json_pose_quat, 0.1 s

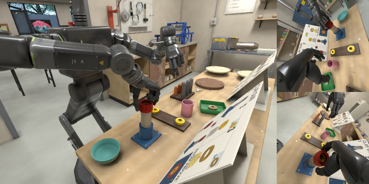R 466 -83 969, 0 -1 -100, 26 97 -1, 63, tips 14 8 124, 23 85 126, 6 86 125, -10 40 66, -22 39 60. L 455 212 1023, 26 14 -95, -48 88 0, 58, tips 15 -10 124, 24 -83 125, 6 -83 125, -10 -40 66, -22 -39 60. Base. Camera 739 -473 1247, -56 71 -42, 80 60 -4
{"right": {"position": [0.466, -0.083, 0.969], "rotation": [0.000, 0.131, 0.991, -0.004], "gripper": 0.063, "thumb": [0.014, 0.008, 0.124], "index": [0.023, 0.085, 0.126], "middle": [0.006, 0.086, 0.125], "ring": [-0.010, 0.040, 0.066], "little": [-0.022, 0.039, 0.060]}, "left": {"position": [0.455, 0.212, 1.023], "rotation": [0.146, -0.243, 0.958, 0.036], "gripper": 0.058, "thumb": [0.015, -0.010, 0.124], "index": [0.024, -0.083, 0.125], "middle": [0.006, -0.083, 0.125], "ring": [-0.010, -0.040, 0.066], "little": [-0.022, -0.039, 0.060]}, "base": [0.000, 0.000, 0.000]}

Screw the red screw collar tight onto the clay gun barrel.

{"right": {"position": [0.466, -0.082, 0.969], "rotation": [0.000, -0.069, 0.998, -0.004], "thumb": [0.015, 0.007, 0.124], "index": [0.023, 0.086, 0.126]}, "left": {"little": [-0.021, -0.040, 0.059]}}
